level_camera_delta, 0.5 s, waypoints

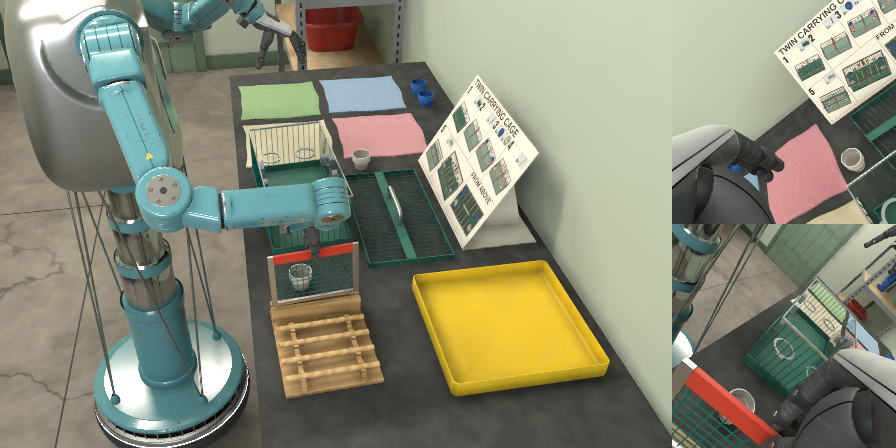R -50 875 1068, 0 100 0, -20 0 98, 0, tips 15 39 124, 22 52 126, 7 53 125. L -150 729 1676, 0 100 0, -94 0 -33, 96, tips 15 12 123, 21 -106 124, 4 -106 125. Base. Camera 1855, 0 60 80, 100 1 0

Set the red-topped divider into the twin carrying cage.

R499401513500500500500t504534483i496476488m498488494
